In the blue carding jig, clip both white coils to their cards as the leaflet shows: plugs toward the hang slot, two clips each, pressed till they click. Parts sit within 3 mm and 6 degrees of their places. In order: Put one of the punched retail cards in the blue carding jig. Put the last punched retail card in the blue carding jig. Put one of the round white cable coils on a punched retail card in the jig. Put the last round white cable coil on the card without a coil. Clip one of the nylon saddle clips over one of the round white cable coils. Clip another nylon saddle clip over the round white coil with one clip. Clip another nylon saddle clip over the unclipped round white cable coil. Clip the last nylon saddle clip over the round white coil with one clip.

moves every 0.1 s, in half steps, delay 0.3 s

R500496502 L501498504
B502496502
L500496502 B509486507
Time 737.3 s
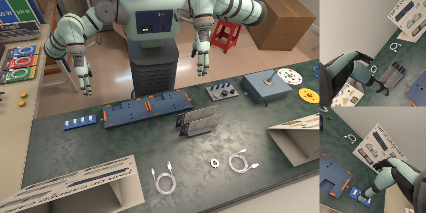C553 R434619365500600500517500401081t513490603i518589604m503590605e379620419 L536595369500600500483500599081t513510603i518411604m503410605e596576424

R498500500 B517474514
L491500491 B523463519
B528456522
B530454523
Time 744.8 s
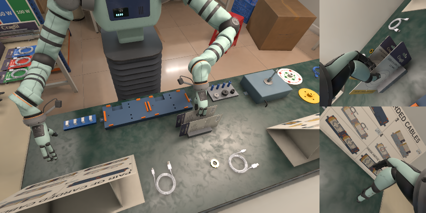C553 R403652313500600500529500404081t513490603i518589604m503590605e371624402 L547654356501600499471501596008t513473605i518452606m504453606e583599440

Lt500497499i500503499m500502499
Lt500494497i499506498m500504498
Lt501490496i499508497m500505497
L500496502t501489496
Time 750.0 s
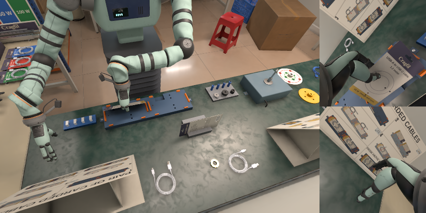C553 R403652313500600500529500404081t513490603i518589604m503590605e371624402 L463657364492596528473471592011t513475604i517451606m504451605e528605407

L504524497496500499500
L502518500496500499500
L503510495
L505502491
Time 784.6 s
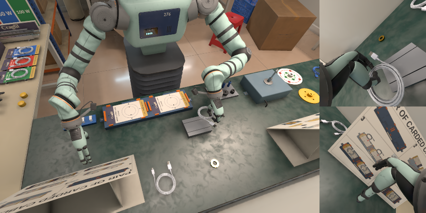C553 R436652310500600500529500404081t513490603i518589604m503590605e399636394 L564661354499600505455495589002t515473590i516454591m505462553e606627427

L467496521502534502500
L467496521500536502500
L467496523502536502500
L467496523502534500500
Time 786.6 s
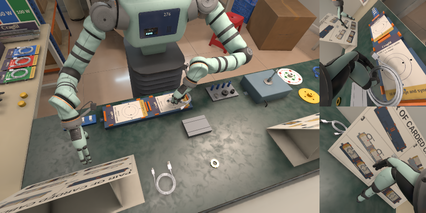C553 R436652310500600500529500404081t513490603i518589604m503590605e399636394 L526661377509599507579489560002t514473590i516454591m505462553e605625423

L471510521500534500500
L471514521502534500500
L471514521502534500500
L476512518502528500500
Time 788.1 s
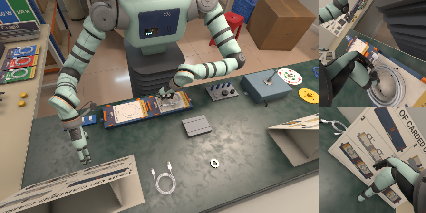C553 R436652310500600500529500404081t513490603i518589604m503590605e399636394 L512667385513599503599487511002t514473590i516454591m505462553e595627416

L500518502498498500500
L500516502
L500512502
L500506502
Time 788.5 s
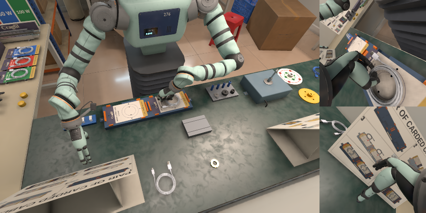C553 R436652310500600500529500404081t513490603i518589604m503590605e399636394 L512671384512599503598487514002t514473590i516454591m505462553e594629417

hold
hold
hold
hold
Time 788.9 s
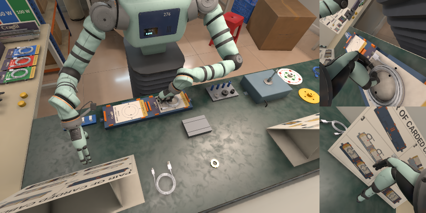C553 R436652310500600500529500404081t513490603i518589604m503590605e399636394 L512673384512599503598488514002t514473590i516454591m505462553e594630418

Lt501496498i501503499
Lt500499500i500501500
Lt500501500i500499500
Lt500501500i500498500
Lt500502499i500497500
Lt500503499i500497500
Lt499507501i498490501m500501503
Lt500504500i498489501m500500505
Lt501500500i498489501m500500505
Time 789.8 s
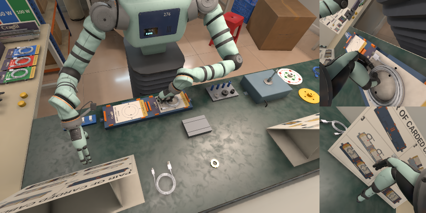C553 R436652310500600500529500404081t513490603i518589604m503590605e399636394 L512673384512599503598488514005t514475591i516452591m505462553e594631418

Lt501498500i498492501m500500505
Lm500501504
Li499496502m500501503
Lm500500502
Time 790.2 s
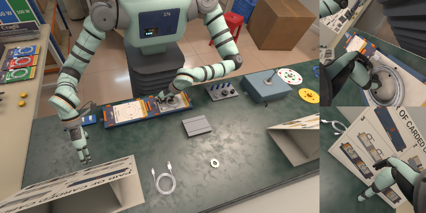C553 R436652310500600500529500404081t513490603i518589604m503590605e399636394 L512673384512599503598488514014t514480590i514443590m505463557e594630418

Li499498503
Li499499503
Rm500499500
Ri498500500m500487500 Li499499502
Ri497500500m500460488 Li499499502
Ri496500500m501454471 Li499500502
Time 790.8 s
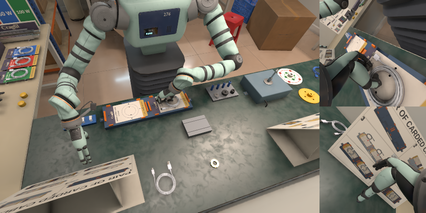C553 R436652311500600500529500404081t513490603i518589604m503590605e399636394 L512673384512599503598488514014t514478591i514441591m505463562e594630418

Ri497500500m502465461
Rm502485470
hold
Rm500499495 Li500500501
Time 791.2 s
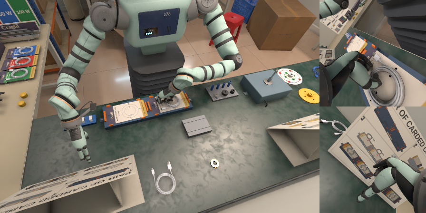C553 R435652310500600500529500404068t513490603i515589604m504551593e399636394 L512673384512599503598488514013t514478591i514442592m505463562e594630418

Rm500500498
R507498507t500505501i500495501 L505496503i500501501
R518500511t500509500i499490498 L503484504e500496498
R536502521t500511495i500488493 L504466499e503488491
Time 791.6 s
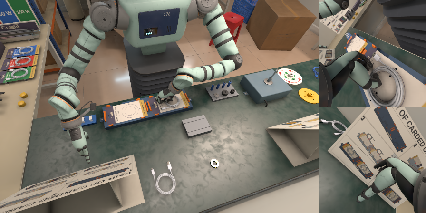C553 R435652310500600500529500404061t513489603i513589604m505537563e399636394 L511673384512599503598488514013t514478591i514442592m505463562e594630418

R556506534t500513489i500490489 L510450497500498500500i500500499
R574510545t500512487i500491488 L517452493500488500500
R582514550t500511491i500490493 L526468488498476500500i500500499
R589514553t501511496i501490497 L534480483498468502500
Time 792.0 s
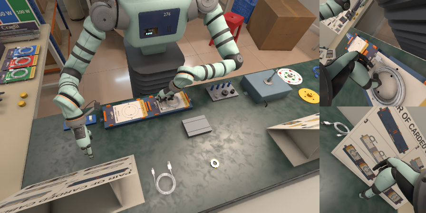C553 R440653313500600500529500404046t513499603i513577603m505537562e400637394 L512669384512599503598488514012t514478591i514443593m505463562e594629417

R589514553t500506499i500499499e547532503 L537488480498466502500
R590514545t500506498i501494498m500500499e557530499 L539490480496464501500
R594514534t500499500i500497500m500499500 L539492480496464501500
R595512512t500501500 L539492478496466501500
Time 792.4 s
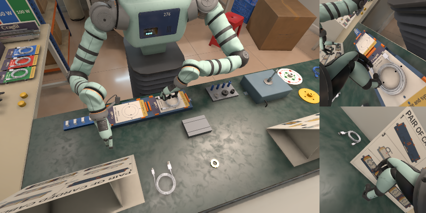C553 R457656323500600500529500404025t513513591i513564592m505537562e406642396 L517662381511599504595488530012t514478591i514443592m505463562e599625418

R590512480t500501500 L539492480498466500500
R579508447t500505499i501493498m500500499 L539490480498464502500
R562502426t501512496i502486494m500500498 L539490478496464501500
R550500414t501500500i500501500m500501500 L537492478496466501500
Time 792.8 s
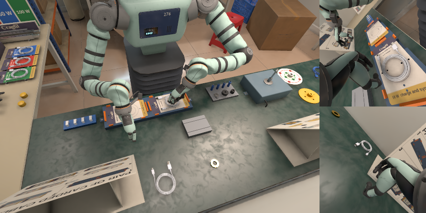C553 R478660330500600500529500404019t513517591i514560592m505536562e419648394 L526660376509600504583490555012t514478591i514443592m505463562e605624422

R543500410t500497501 L537492480496466501500
R541502413 L537490480498466500500
R542512419 L537490480498466500500e506504511
R541526435 L537490480496464501500
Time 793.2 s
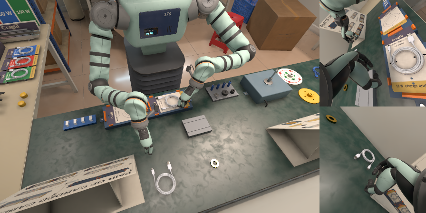C553 R493662314499600501529501404007t514525589i515552589m505536561e433643382 L535659371506600505565492576012t514478591i514443592m505463562e609623426

R538538456 L539492480496464501500
R529538475 L537490480496466501500
R519530489 L537490480496466501500
R508518497 L537490478496464501500
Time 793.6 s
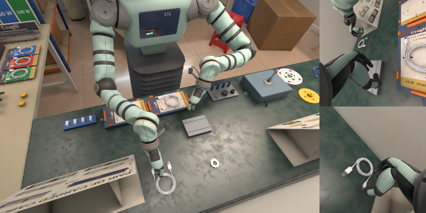C553 R503666297499600501529501404016t514519590i514560591m505537562e446633372 L544657366504600504542494591012t514478591i514443592m505463562e610623429

L537490478498464500500
L537490478498466500500
L537490478496466501500
L537490480496466501500
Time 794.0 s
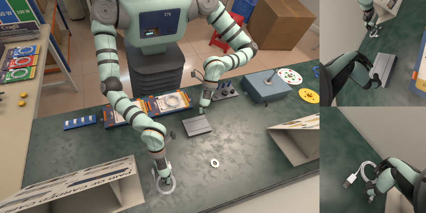C553 R509673293500600500529500404016t514519590i514560591m505537562e452630371 L552656360502600503516497599012t514478591i514443592m505463562e612622430

L535490480498466500500
L532492483498468500500
L524492486498476498500
L515494492498486498500
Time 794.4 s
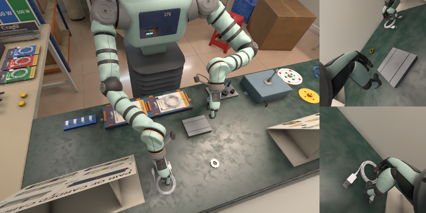C553 R508673293500600500529500404016t514519590i514560591m505537562e452630371 L561654355500600501489499599012t514478591i514443592m505463562e612622430

hold
hold
hold
hold
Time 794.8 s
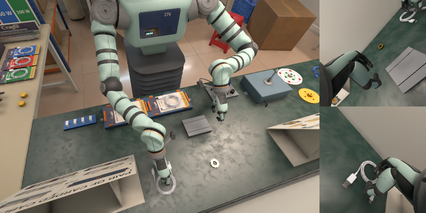C553 R508673293500600500529500404016t514519590i514560591m505537562e452630371 L567653352500600500472500596012t514478591i514443592m505463562e611621428

hold
L498498500
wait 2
R498504502t500503500i500497500
R497512505t501505500i501495500
R497518505
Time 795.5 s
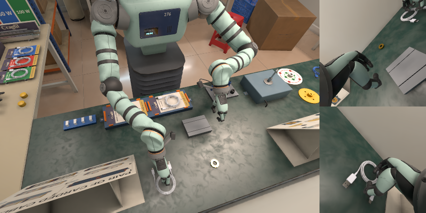C553 R508673293500600500529500404016t514519590i514560591m505537562e452630371 L567654352500600500471500596012t514478591i514443592m505463562e611622428

R496520503i501495500
R496516503i500495500
R499512504t500501500i500495500
R501506504t500502500i500495500
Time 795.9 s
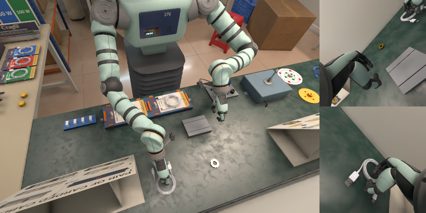C553 R508677293500600500529500404010t514524590i515555591m505537562e452631372 L567654352500600500471500596012t514478591i514443592m505463562e611622428

R498500502t500503500i500496500 L498496502
Rt500503500i500496501
Rt500500499i500499500
Rt500502498i500497498m500500499
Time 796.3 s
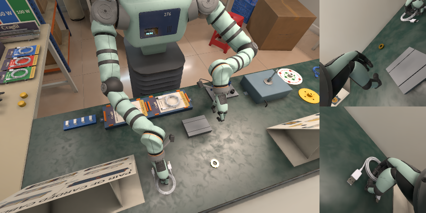C553 R508680294500600500529500404005t515525590i515549591m505537562e452632372 L567653352500600500471500596012t514478591i514443592m505463562e611622428

Rt501505497i501495497m500500497
Rt501506498
Rt501507498i501494498m500500497
Rm500500497
hold
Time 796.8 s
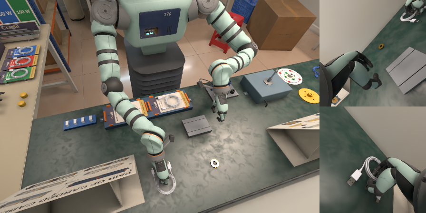C553 R508680293500600500529500404003t515526589i516548590m505537560e452632372 L567654352500600500471500596012t514478591i514443592m505463562e611622428

R499498504m500500497
R496496511
R493494521
R489492534i501494497m500500498
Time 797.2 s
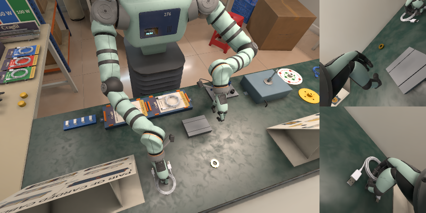C553 R508680294500600500529500404003t515527590i515548591m505537557e452632372 L567653352500600500471500596012t514478591i514443592m505463562e611622428

R485494547
R482496553
R482496555e467526525
R484496553t500507498i501493497m500501499e469524525
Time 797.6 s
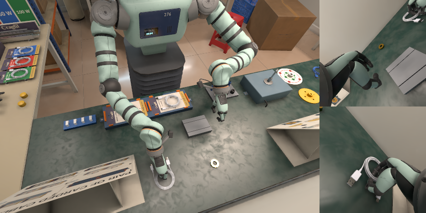C553 R506679299500600500529500404003t515527590i515547591m506537554e449635375 L567654352500600500471500596012t514478591i514443592m505463562e611622428

R485498549
R488502538
R492502526
R496500513
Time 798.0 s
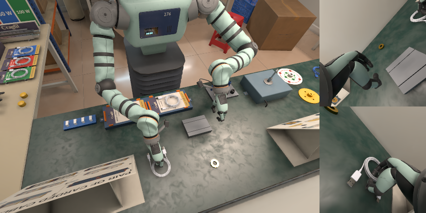C553 R503679311500600499529499404003t515527590i515547591m505538553e441642382 L567654352500600500471500596012t514478591i514443592m505463562e611621428

R499500506
hold
hold
Rt501505498i501494497
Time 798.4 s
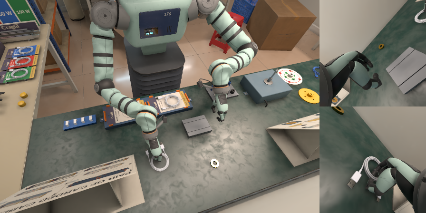C553 R501679315500600500529499404003t514527591i515547592m505538553e438646385 L567653352500600500471500596012t514478591i514443592m505463562e611622428

Rt500502499i500498499
Rt500499500i500501500
Rt500499500i500501500
Rt500498500i500502500
Rt500497500i500502500
Rt500494501i499508500m500500501
Rt500491500i498512500m500499504
Rt500491500i498512500m500500505
Ri499508500m500500505
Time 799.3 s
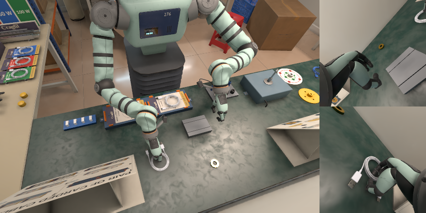C553 R501680315500600500529500404006t514525590i515549591m505538553e438646385 L567653352500600500471500596012t514478591i514443592m505463562e611622428

Rt501500500i499503500m500499506
Rt500503500i500498500
Rt500506499i501494499m500499500
Rt500508498i501491498m500500497
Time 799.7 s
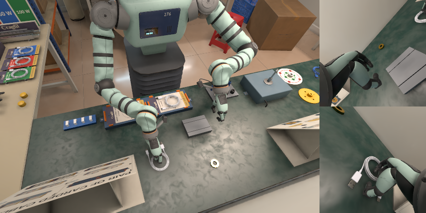C553 R501680315500600500529500404021t514516590i514561591m505538558e438646385 L567653352500600500471500596012t514478591i514443592m505463562e611622428

hold
R498494502t500498501i499503502m500500503
R498484500
R500472498
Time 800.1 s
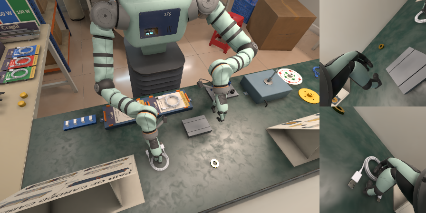C553 R501680315500600500529500404013t514521590i515556590m506536560e438646385 L567654352500600500471500596012t514478591i514443592m505463562e611622428

R507458483502496500500
R515452463502492500500
R522472446500488500500
R527498435500488500500
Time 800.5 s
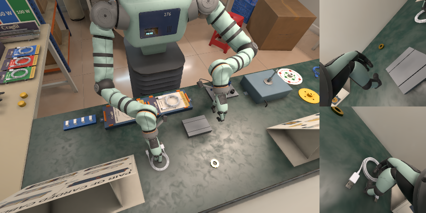C553 R501677315500600500529500404015t514520590i514559592m505536563e438645385 L567653352500600500471500596012t514478591i514443592m505463562e611622428

R520508448498492500500
R512508472498494500500
R504502489
hold
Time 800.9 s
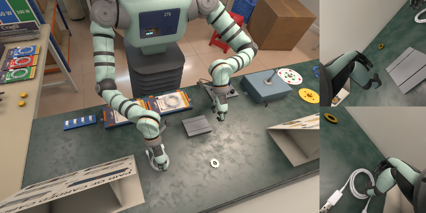C553 R505672305500600501536501407016t514519590i514559592m505536563e444637376 L567653352500600500471500596012t514478591i514443592m505463562e611622428

hold
hold
R498506502t500503500i500497500
R498514502t501505500i501495500
